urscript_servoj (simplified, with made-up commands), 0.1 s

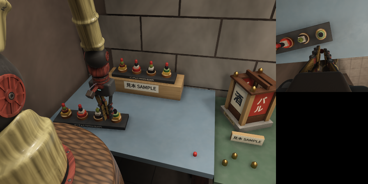R joints -13 26 45 96 -3 11 15, 477 104 106, 1 -1 -100, 1 -100 1, 12. Torso joints 416. Base. Camera -76 -282 685, 75 32 -58, 36 -93 -5
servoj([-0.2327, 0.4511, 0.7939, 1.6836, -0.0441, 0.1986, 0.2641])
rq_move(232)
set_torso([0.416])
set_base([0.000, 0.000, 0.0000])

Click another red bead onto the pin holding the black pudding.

servoj([-0.3083, 0.4648, 0.7441, 1.6320, -0.0064, 0.2861, 0.3025])
rq_move(241)
set_base([0.000, 0.000, 0.0001])
